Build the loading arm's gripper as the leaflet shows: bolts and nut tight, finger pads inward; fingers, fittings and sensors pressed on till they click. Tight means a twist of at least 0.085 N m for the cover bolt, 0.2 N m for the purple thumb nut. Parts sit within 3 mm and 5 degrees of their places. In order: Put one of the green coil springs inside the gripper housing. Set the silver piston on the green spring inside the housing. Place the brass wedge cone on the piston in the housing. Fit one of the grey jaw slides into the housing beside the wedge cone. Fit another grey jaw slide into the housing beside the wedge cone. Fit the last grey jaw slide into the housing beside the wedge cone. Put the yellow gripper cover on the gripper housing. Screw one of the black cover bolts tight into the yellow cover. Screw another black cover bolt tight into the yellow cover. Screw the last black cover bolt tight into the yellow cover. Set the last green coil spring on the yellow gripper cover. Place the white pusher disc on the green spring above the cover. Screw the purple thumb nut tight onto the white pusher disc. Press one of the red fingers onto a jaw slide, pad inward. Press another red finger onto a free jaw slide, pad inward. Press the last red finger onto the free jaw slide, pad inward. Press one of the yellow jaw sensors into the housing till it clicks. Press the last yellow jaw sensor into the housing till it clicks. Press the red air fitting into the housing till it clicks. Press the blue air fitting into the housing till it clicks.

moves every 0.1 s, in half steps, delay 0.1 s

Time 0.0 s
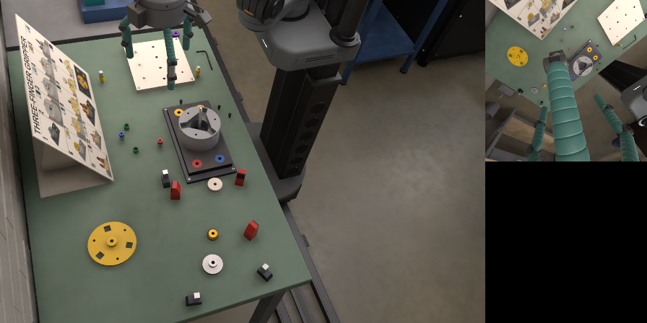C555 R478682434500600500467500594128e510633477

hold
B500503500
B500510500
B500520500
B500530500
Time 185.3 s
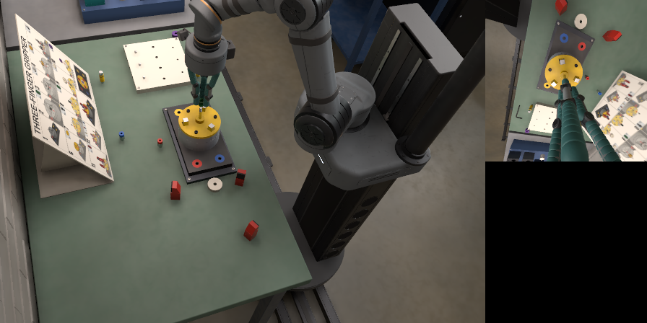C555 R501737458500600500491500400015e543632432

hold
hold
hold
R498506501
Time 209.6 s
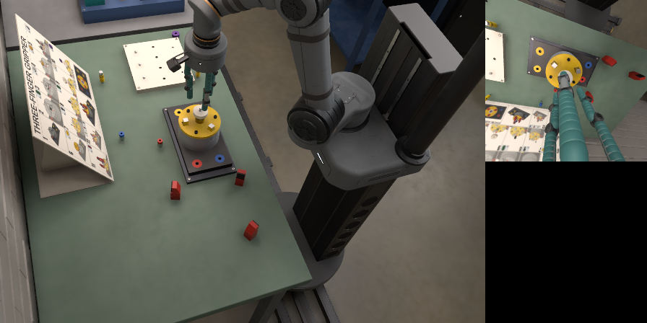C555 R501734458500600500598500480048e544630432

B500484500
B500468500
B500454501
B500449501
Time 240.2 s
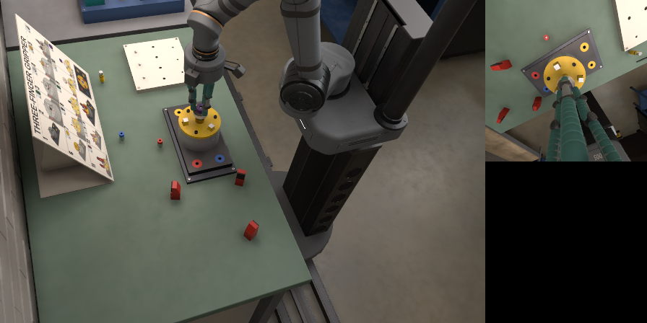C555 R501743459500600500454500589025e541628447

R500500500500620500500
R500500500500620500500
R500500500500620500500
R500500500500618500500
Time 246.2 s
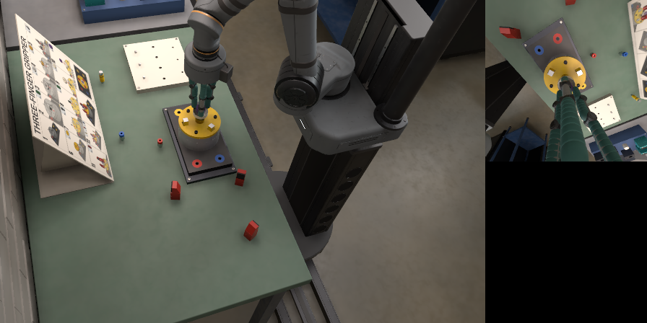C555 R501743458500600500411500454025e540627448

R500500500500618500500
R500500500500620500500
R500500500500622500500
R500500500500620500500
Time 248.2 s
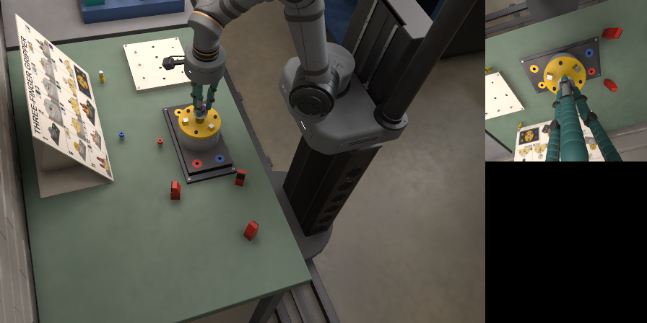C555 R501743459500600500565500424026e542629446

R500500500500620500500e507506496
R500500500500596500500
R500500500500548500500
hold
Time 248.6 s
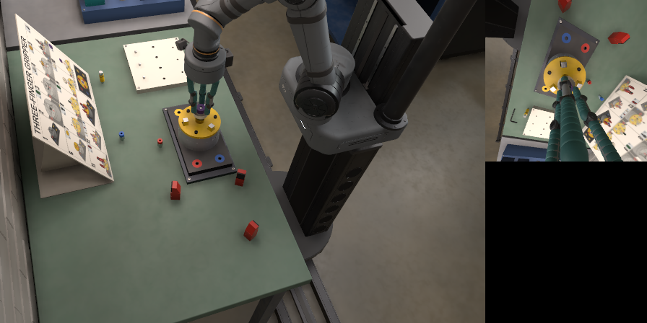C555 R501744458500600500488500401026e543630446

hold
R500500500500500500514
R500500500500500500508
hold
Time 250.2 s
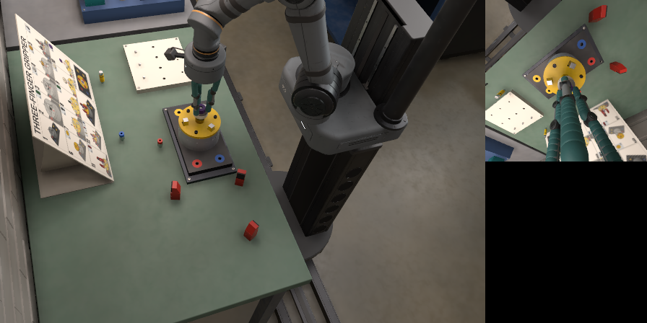C555 R501744459500600500544500410025e542630446

R500500500500512500500
R500500500500522500500
R500500500500518500500
hold
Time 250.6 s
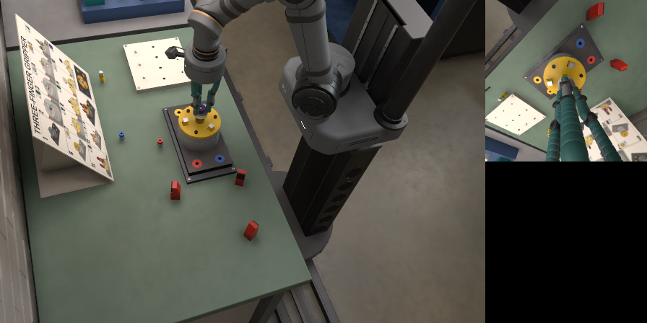C555 R501744458500600500537500407026e542630446

hold
R500500500500512500500
R500500500500522500500
R500500500500516500500
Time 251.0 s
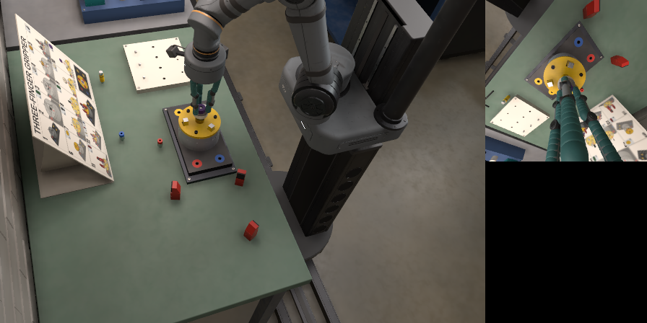C555 R501744459500600500531500405025e543630446

hold
R500500500500502500500
hold
hold
R500500500500512500500
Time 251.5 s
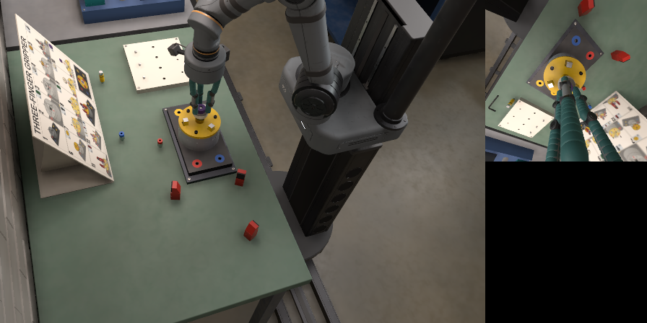C555 R501744459500600500525500403025e543630446

R500500500500522500500
R500500500500518500500
hold
hold
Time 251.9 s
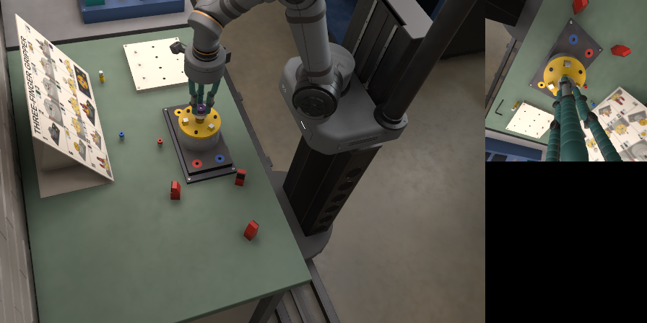C555 R501744459500600500515500401026e543630446

R500500500500502500515
R500500500500502500508
hold
hold
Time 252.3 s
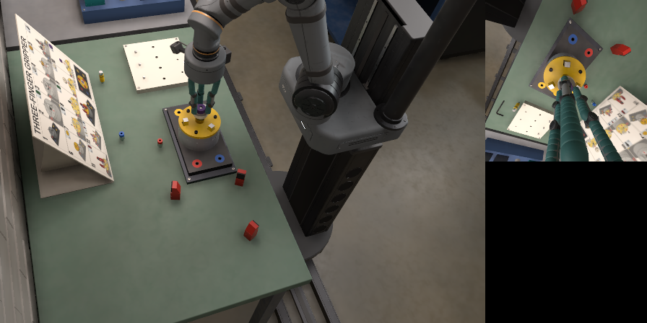C555 R501744459500600500514500401031e543630446

R500498500
R500484500
R501470497500498500500
R506460487500488500500
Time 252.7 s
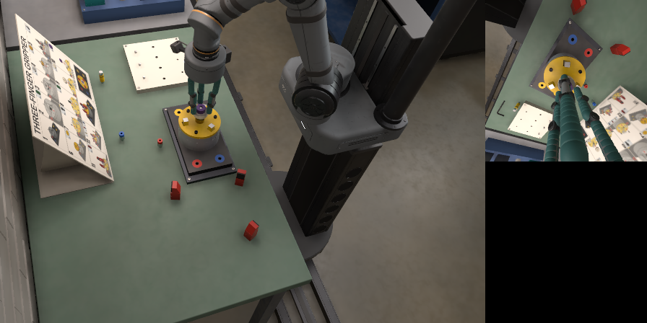C555 R501741458500600500514500401034e545629445

R514462473500476500512
R527484448500456500500
R541512426499436498500
R549526407500422500500
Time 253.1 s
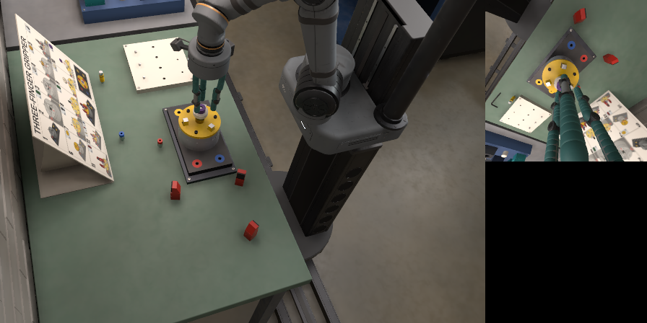C555 R504736452499600500532500405038e551627442

R553532399500414500500
R556532396500410500500
R554532397500412500500
R554534397499412498500
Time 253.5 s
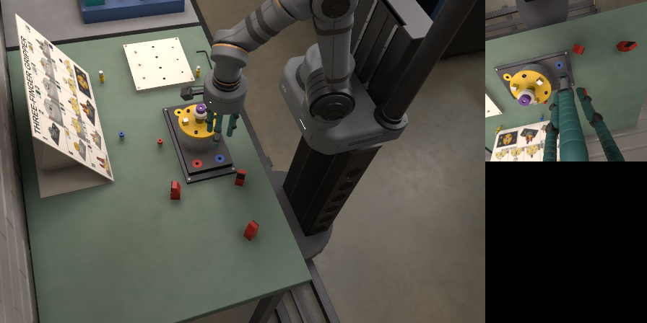C555 R515742431500600501582501443046e557627434

R556534396499410498500
R557534395497410499500e518516449
R556532396497412499500
R555532398497412499500
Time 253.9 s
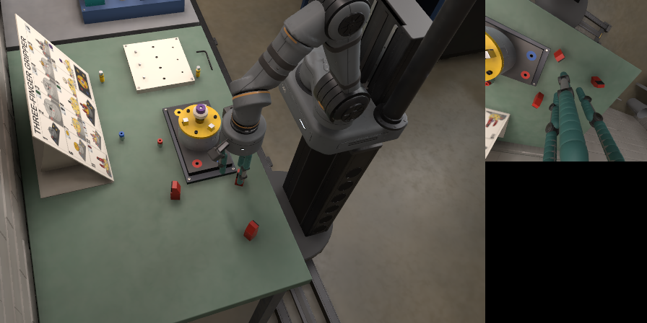C555 R527749409500600501600500507046e560630424

R550532401497416499500
R541532418497430499500
R533530435497446499500
R518530463497470499500
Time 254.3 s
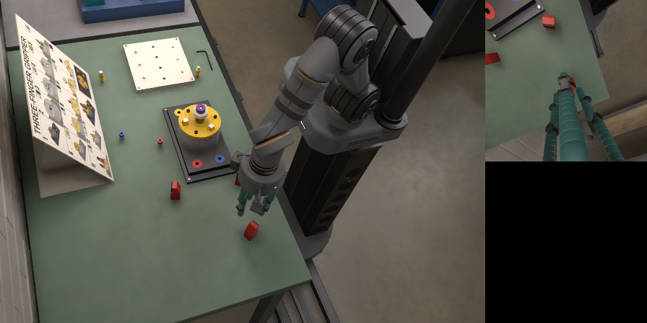C555 R538757387500600502575499566046e563636408

R505530485496488500500
R499520498
hold
hold
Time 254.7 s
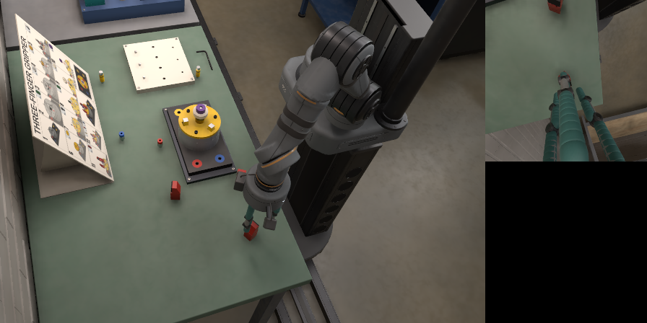C555 R540762384500600500568500574046e561638405

hold
hold
hold
R499514498500498500500
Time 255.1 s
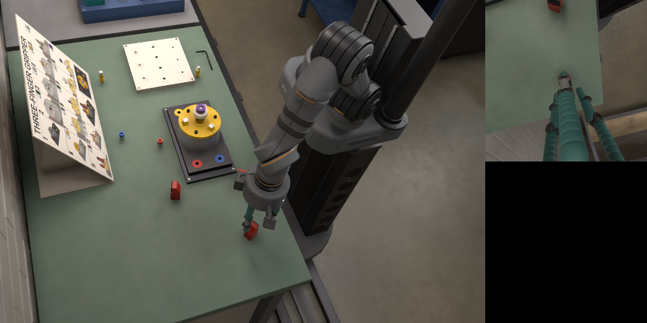C555 R540762384500600500568500573046e561638406

R500530496500496500500
R501546497502496499500
R499554498
R500550500
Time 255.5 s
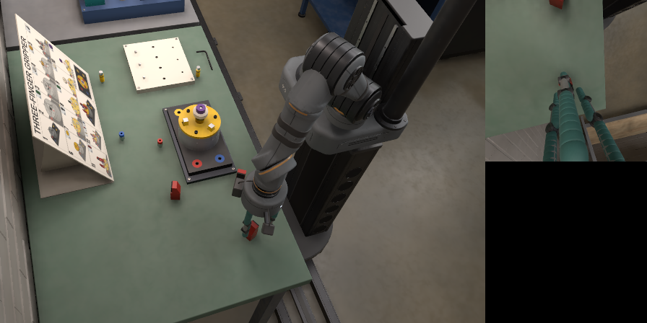C555 R540770383500600501566499575046e558642402

R501538502
R501520502498500501500
R500506500498500501475
hold
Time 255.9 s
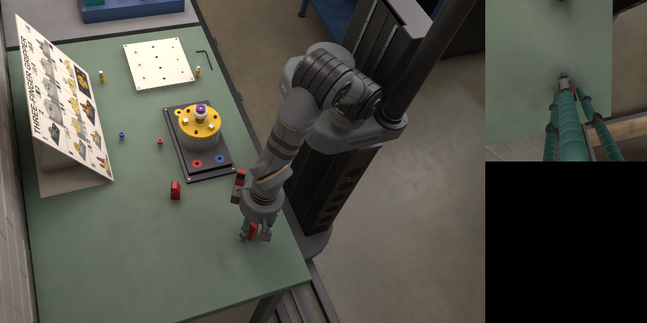C555 R540777383500600500566500575046e554648398

hold
hold
hold
hold
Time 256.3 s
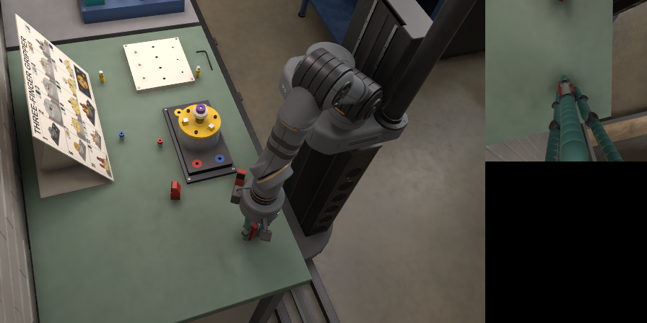C555 R540777383500600500566500575029e554648398

R500498500
R500484500
R496466505
R482446525500506500500
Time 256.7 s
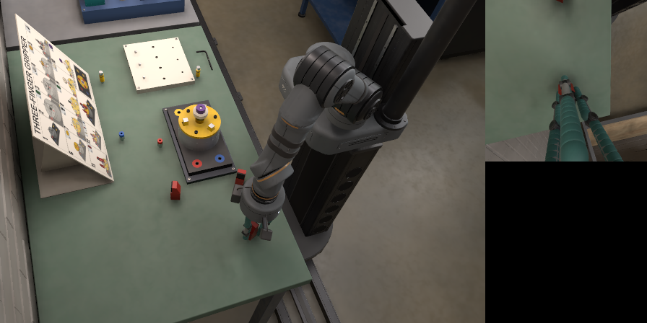C555 R540774383500600500566500575029e555647398

R466434549500510500500
R449438574502514499500
R438448590502518499500
R434452595502520499500
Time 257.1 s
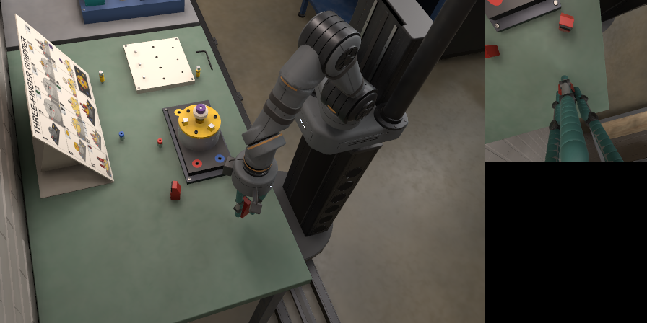C555 R532761395500600499572501569029e555637410

R433452597502520499500
R434452599502518499500
R433452597503518501500
R433452597503520501500
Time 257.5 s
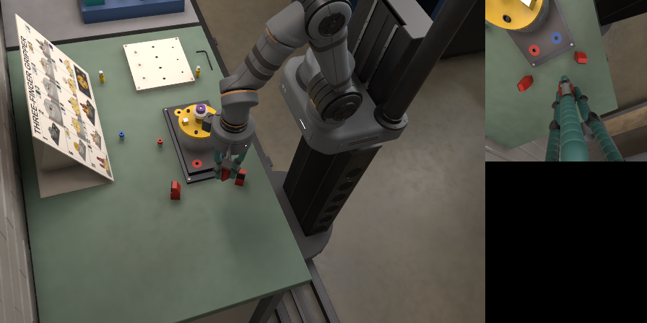C555 R516750419500600499582501557029e551629429

R433452597502520499500
R433450597502518499500
R432452596502518499500
R435460594503520501500
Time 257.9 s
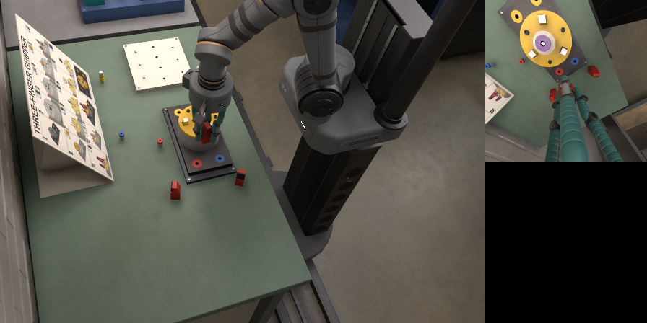C555 R502739439500600499590500544029e547627439

R439476589503518501500
R453512569501514502500
R467544546500508500500
R483550522501504502500
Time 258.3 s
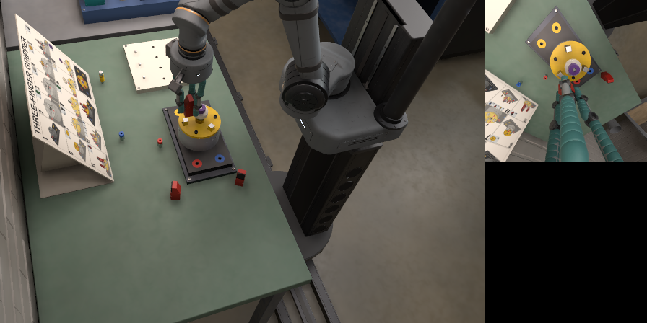C555 R492740454501600499594499535029e536629446

R495538508e480516503
R503520501
R502506499
hold
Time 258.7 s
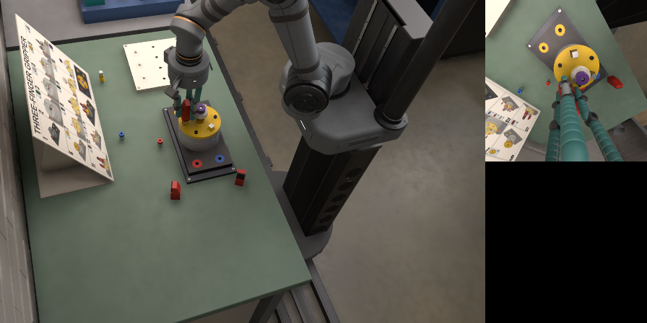C555 R492746455500600500594500534029e533632447

hold
hold
R502500499
hold
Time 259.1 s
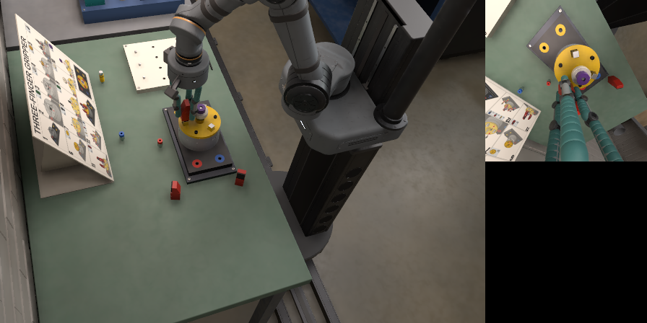C555 R491746455500600500594500534029e533632447

hold
R500506500502500499500
R501514497502498499500
R501520497
R500522500
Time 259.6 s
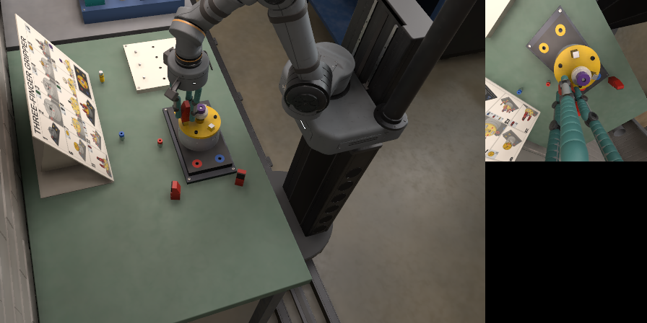C555 R491747455500600501594500535029e532632446

R500522500
R500522500
R500514500
hold
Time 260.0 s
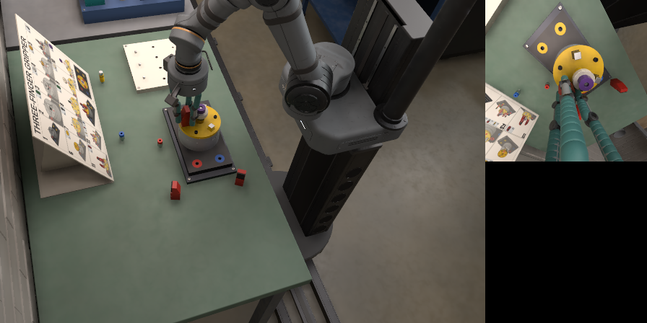C555 R491752455500600501594500535029e529634447

hold
R500502500
R500498500
hold
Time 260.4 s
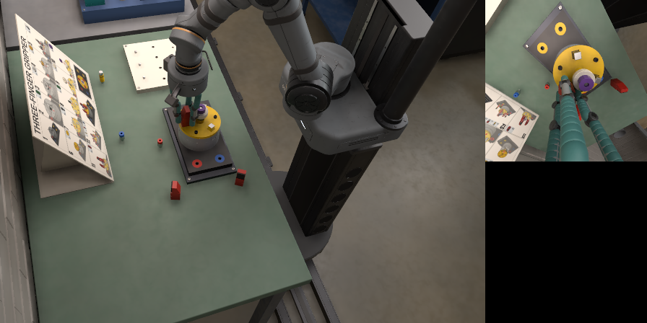C555 R491752455500600501594500535029e529634447

R500496500
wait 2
R500498500500500500515
R500498500500500500508
hold
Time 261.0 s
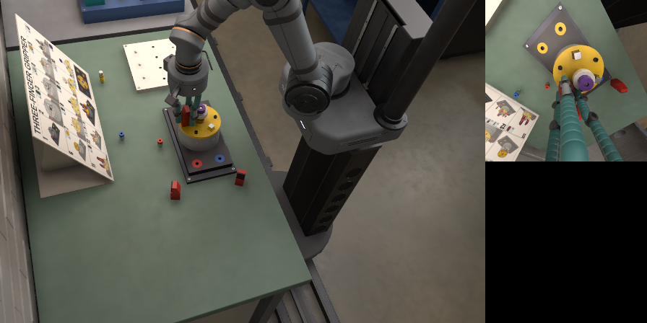C555 R491752455500600501594500535029e529634447

hold
R498498501
R500484500
R500464500
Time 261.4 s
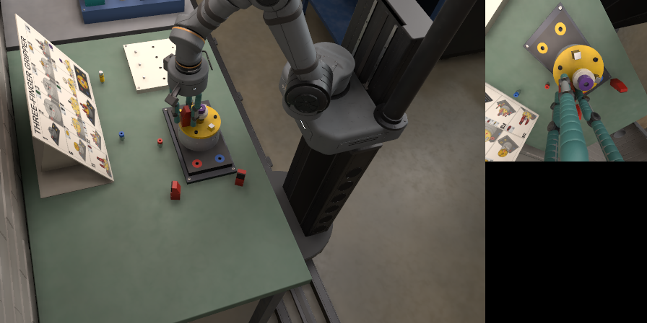C555 R491751455500600501594500535037e529634447

R500440500
R499422498
R498424482500494500500
R497442464499484498509
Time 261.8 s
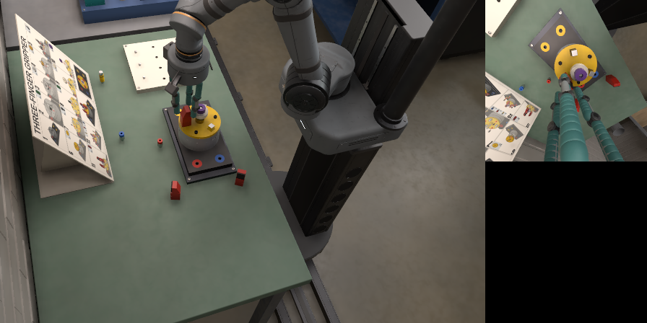C555 R491739455500600501594500535037e537630446

R496482437501472497500
R493522413501462497500
R492550395499456498500
R492560390498454501500
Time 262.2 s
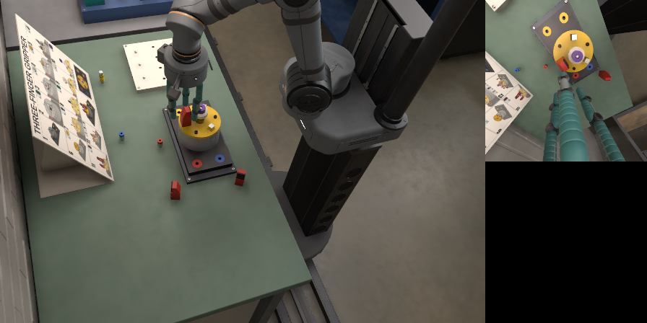C555 R490734443500600501585499552046e539629440

R492562388498452501500
R493564389498452501500
R493574408497460502500
R494580433497472502500
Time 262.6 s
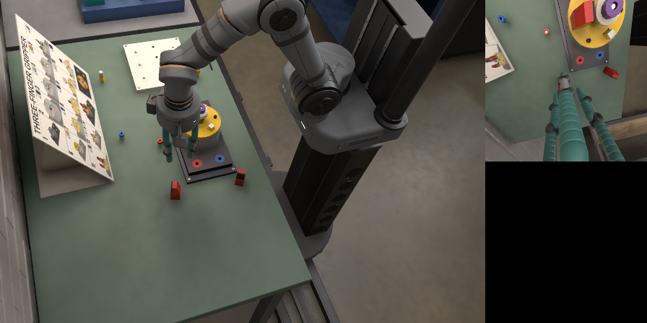C555 R488749417501600502559498581046e528638426

R497566464497484502500
R499544487
R501522497
R500508500498500501500
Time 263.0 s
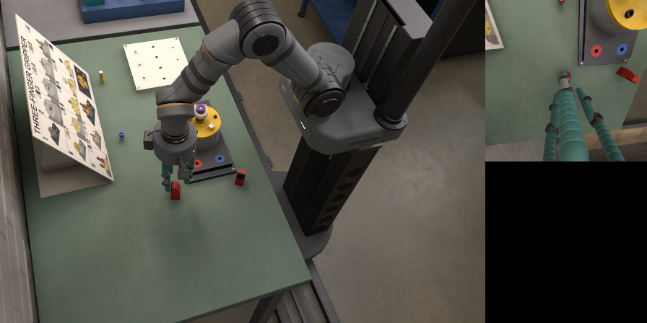C555 R487761410500600501551499586046e524643422

hold
hold
hold
R500514500500496500500
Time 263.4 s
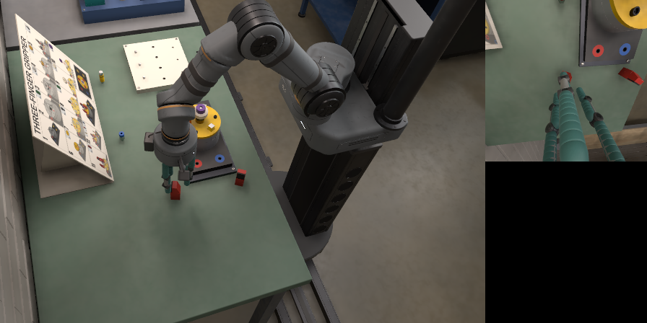C555 R487762410500600500551500586046e523643422

R500530500500494500500
R499546498
R500556500
R500550500
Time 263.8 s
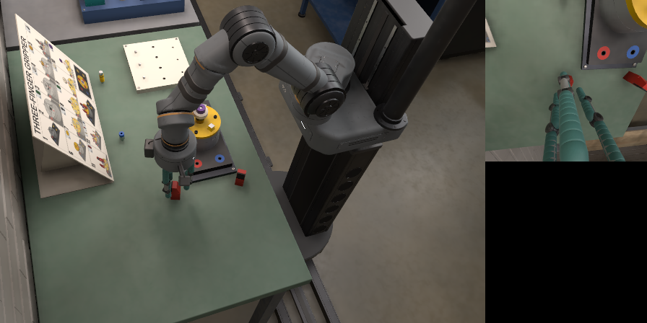C555 R487770410500600500548500588046e520647421

R500538500e489528493
R500520500
R502506499500500500475
hold
